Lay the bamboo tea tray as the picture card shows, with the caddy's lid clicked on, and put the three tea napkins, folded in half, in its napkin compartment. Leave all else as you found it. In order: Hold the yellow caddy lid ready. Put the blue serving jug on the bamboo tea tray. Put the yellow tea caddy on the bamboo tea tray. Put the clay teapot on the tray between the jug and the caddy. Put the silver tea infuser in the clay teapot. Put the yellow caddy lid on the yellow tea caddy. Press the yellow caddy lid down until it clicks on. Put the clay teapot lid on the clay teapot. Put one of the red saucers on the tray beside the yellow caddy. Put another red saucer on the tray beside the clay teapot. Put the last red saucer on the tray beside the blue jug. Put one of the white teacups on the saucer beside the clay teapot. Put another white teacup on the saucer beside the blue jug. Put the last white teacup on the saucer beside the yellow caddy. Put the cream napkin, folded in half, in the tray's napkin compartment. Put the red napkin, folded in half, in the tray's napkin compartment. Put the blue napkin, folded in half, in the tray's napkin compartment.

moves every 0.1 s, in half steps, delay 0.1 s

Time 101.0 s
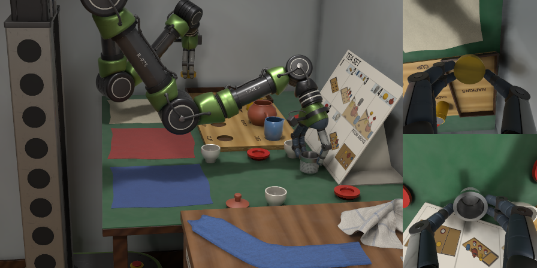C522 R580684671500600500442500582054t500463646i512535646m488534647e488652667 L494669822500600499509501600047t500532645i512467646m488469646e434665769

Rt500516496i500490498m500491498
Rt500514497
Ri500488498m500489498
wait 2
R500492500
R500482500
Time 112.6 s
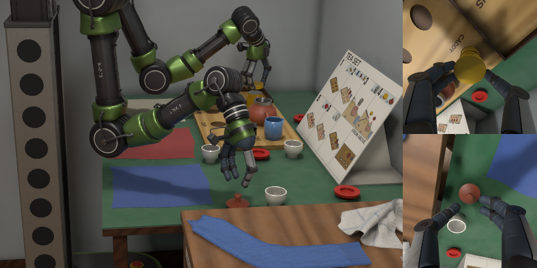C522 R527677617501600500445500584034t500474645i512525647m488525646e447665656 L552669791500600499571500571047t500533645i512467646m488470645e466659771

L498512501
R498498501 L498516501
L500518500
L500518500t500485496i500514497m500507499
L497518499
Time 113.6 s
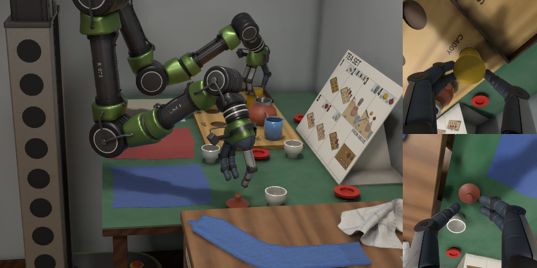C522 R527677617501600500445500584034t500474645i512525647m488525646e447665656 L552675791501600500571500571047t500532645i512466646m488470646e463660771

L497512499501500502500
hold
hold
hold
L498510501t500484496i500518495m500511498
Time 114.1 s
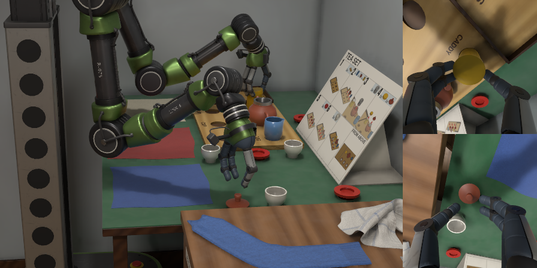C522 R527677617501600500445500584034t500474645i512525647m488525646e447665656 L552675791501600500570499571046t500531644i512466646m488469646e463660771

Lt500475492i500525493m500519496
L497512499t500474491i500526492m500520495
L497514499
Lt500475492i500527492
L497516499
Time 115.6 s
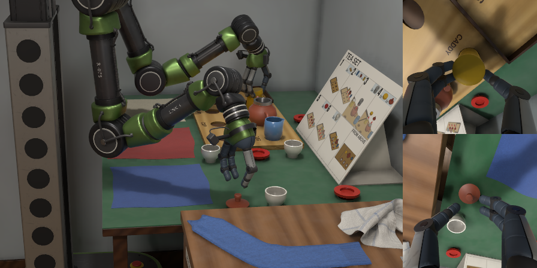C522 R527677617501600500445500584034t500474645i512525647m488525646e447665656 L552676791501600500571499571045t500530643i512466646m488470645e463660771

L496502500
L497496499
L497490499
L497486499
L497480499
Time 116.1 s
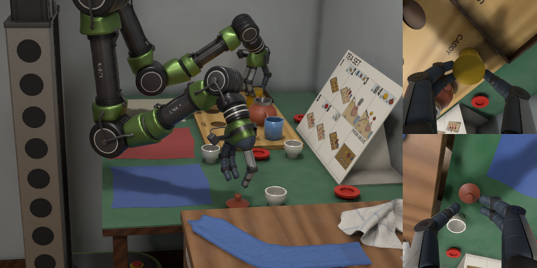C522 R527677617501600500445500584034t500474645i512525647m488525646e447665656 L552675791500600500571500571046t500530644i512466646m488470646e463660771

L498476501
L498476501
L498480501
L498484501
hold
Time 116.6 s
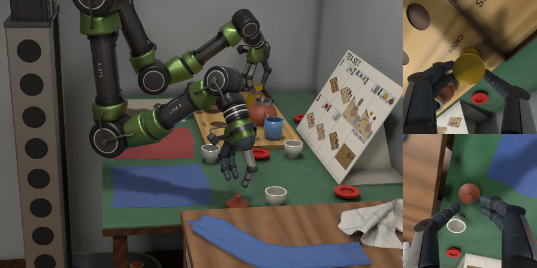C522 R527676617501600500445500584034t500474645i512525647m488525646e447665656 L552671791500600500571500571046t500530644i512466646m488470646e465659771

hold
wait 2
L497500499
L499502498499500503500
L500506500500500507500
L502510499500500512500
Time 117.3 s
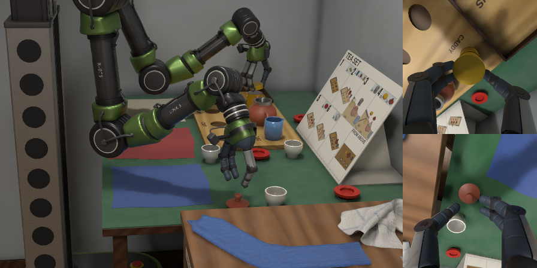C522 R527677617501600500445500584034t500474645i512525647m488525646e447665656 L552671791499600500570501571046t500530644i512466646m488470646e466659771

L502512499501500513500
L502514499501500513500
L502512499500500512500
L502508499501500509500
hold
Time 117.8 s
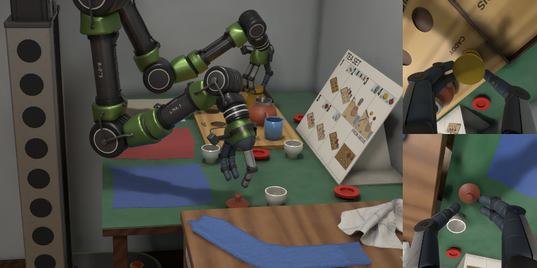C522 R527677617501600500445500584034t500474645i512525647m488525646e447665656 L552673791491600500570506571046t500530644i512466646m488470646e469657771

hold
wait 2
L498502501
L498504501
L498506501
L498508501
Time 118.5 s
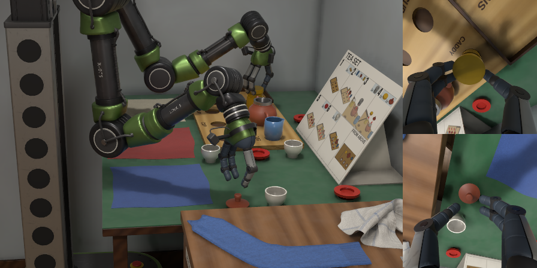C522 R527677617501600500445500584034t500474645i512525647m488525646e447665656 L553674791489599501570507571046t500530644i512466646m488470646e470657771

L497508499
L497508499
L497508499
L498508501
L498508501
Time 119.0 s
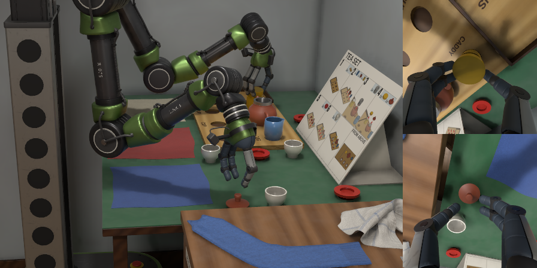C522 R527677617501600500445500584034t500474645i512525647m488525646e447665656 L552676791489599501570507571045t500530644i512466646m488470646e469657771

hold
hold
hold
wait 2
L497502502
hold
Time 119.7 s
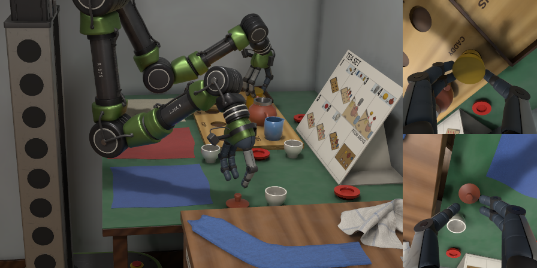C522 R527677617501600500445500584034t500474645i512525647m488525646e447665656 L552676791489599501570507571046t500530644i512466646m488470646e469657771

hold
L497500502
L497498502
hold
L497496502
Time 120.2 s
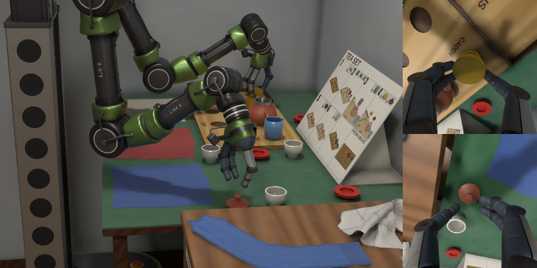C522 R527677617501600500445500584034t500474645i512525647m488525646e447665656 L552676791489599501570507571046t500530644i512466646m488470646e469657771

hold
L498498501
hold
hold
L498500501498500497500
L498500501494500494500
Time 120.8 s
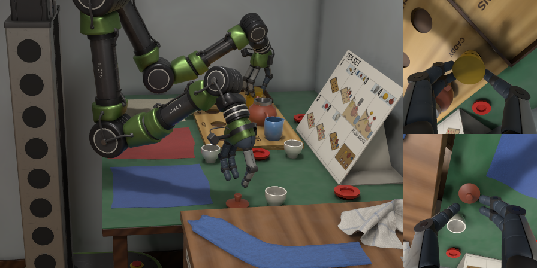C522 R527677617501600500445500584034t500474645i512525647m488525646e447665656 L552676792489599501570507571046t500530644i512466646m488470646e469657771

L497502502492500491500
L497502502489500490500
L497502502489500490500
L497502502489500490500
L497504502
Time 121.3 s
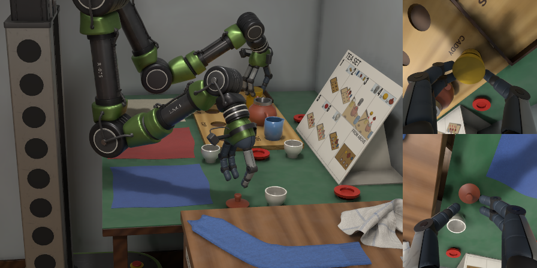C522 R527677617501600500445500584034t500474645i512525647m488525646e447665656 L552676792494600496570507571046t500530644i512466646m488470646e467658772

hold
hold
hold
L498502501498500497500i500524495m500522493
L500502500495500496500
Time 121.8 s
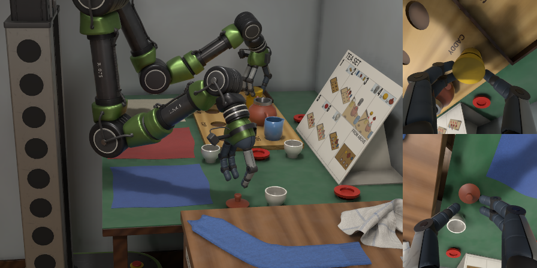C522 R527677617501600500445500584034t500474645i512525647m488525646e447665656 L552676792496600493571508570045t500530644i512466646m488470646e466659772

L500502500494500494500
Lt500480495i500519497m500517496
L498502501495500496500t500493499i500506500m500506499
Lt500501500i500499500m500499500
Lt500502500i500498500m500498500
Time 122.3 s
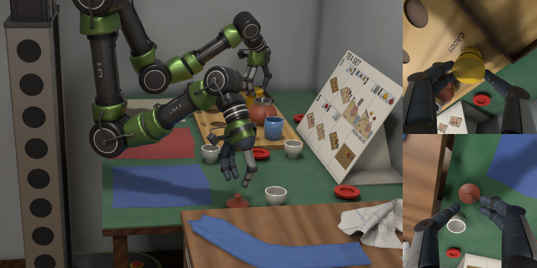C522 R527677617501600500445500584034t500474645i512525647m488525646e447665656 L552676791499600490571508570047t500531644i512465647m488469647e465659773

Lt500503500i500497500m500497500
Lt500504500i500497500m500496500
Lt500509501i500493500m500491500
Li500495500
Lt500506501i500497500
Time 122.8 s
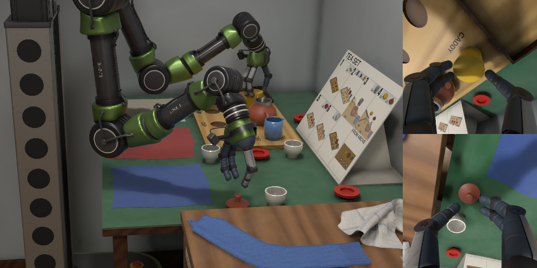C522 R527677617501600500445500584034t500474645i512525647m488525646e447665656 L552676792499599490571508570061t500539644i512459647m488462647e465659773

hold
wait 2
L499494498
L497490499i500501500m500501500
L497480499
L497474499t500499500m500501500
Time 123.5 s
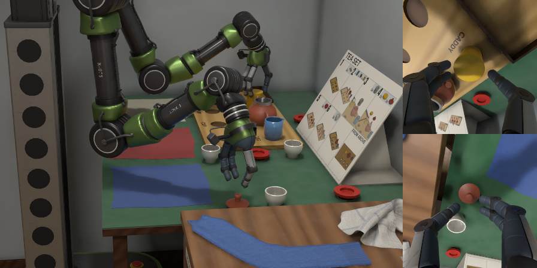C522 R527677617501600500445500584034t500474645i512525647m488525646e447665656 L552675791499599490571508570067t500542645i512458647m488458647e465659773

L497474499t500495500i500503500m500503500
L497478499502500499500t500497500i500503500m500503500
L497486502503500501500t500494500i500505500m500505500
L497492502506500501500t500486498i500511499m500511499
L497496502506500501500t500498500i500501500m500501500
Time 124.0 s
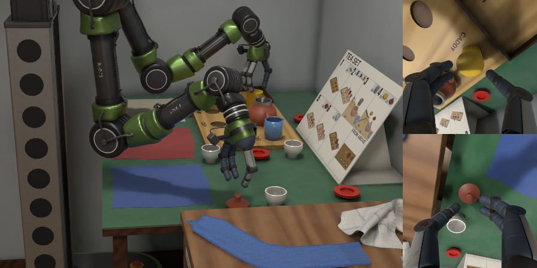C522 R527677617501600500445500584034t500474645i512525647m488525646e447665656 L552671792499600491571507570058t500537645i512462647m488463647e466658773

L497498502508500502500t500491499i500508499m500508499
L497500502508500502500t500502501i500502500m500502500
L496500505508500502500t500494499i500505499m500505499
L498500504507500500500t500500501i500502501m500502501
L498498504506498501500t500493499i500505500m500505500
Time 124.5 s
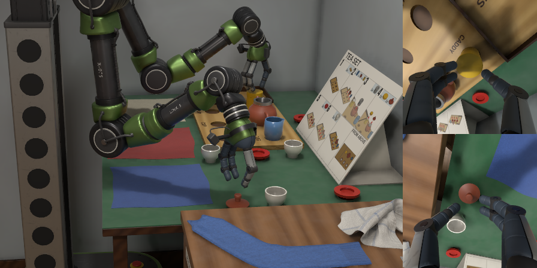C522 R527677617501600500445500584034t500474645i512525647m488525646e447665656 L552671792498600496571504570042t500529644i512470646m488470646e467658772

Lt500485496i500512498m500512498
Lt500502501i500501500m500501500
Lm500497501
Lt500507502i500498501m500497501
hold
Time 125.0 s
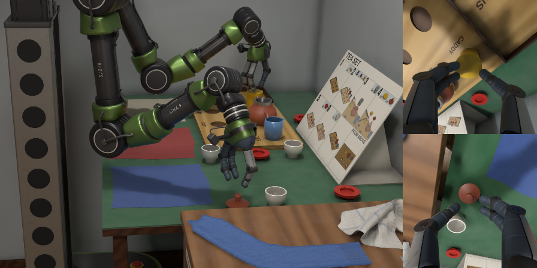C522 R527677617501600500445500584034t500474645i512525647m488525646e447665656 L552671793498600498570503571037t500527645i512473646m488474647e467658772

L497500499t500496500i500503500m500504500
Lt500496500i500502500m500503500
Lt500488497i500508498m500510498
Lt500497499i500502500m500503499
Lt500490497i500508498m500508498
L498500501t500502501i500499501m500499501
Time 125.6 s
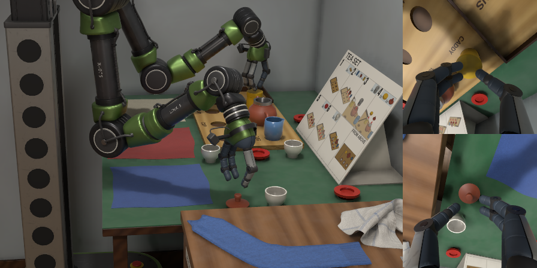C522 R527677617501600500445500584034t500474645i512525647m488525646e447665656 L552671792498600498570503571022t500519644i512479645m488481645e467658772

Lt500493499i500505499m500505499
Lt500505502i500499501m500498501
L498500501t500498500i500503500m500503500
Lt500503502i500500501m500499501
L497502499t500497500i500502500m500502500
Lt500488496i500508498m500508498
Lt500498500i500501500m500501500
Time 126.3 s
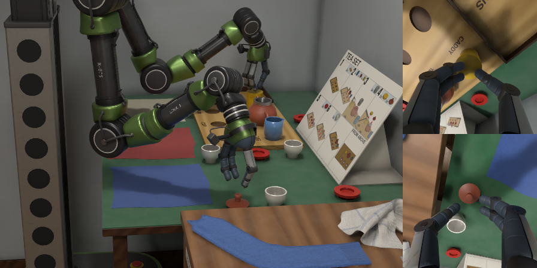C522 R527677617501600500445500584034t500474645i512525647m488525646e447665656 L552672793497600498570504571016t500516645i512483646m488484646e467658772

Lt500493497i500506498m500507498
L498500501t500507503i500497502m500496502
L498502501
L498506501
L498508501
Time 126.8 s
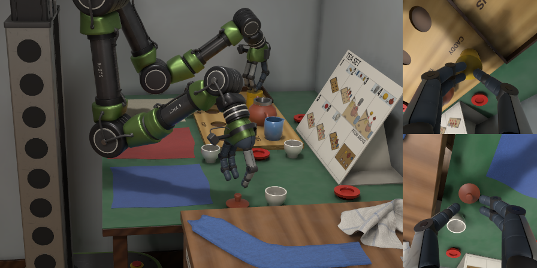C522 R527677617501600500445500584034t500474645i512525647m488525646e447665656 L552672793497600498570503571014t500516645i512485646m488485647e466658772

L500508500
L497508499
L497510499
Lt500502500
hold
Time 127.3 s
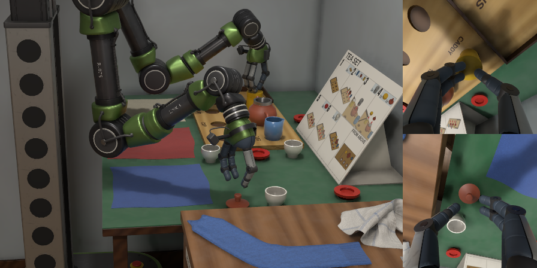C522 R527677617501600500445500584034t500474645i512525647m488525646e447665656 L552673793498600498570503571016t500517645i512484647m488484647e466659772

Li500499500
Lm500499500
Lt500501501
hold
L498508501i500498501
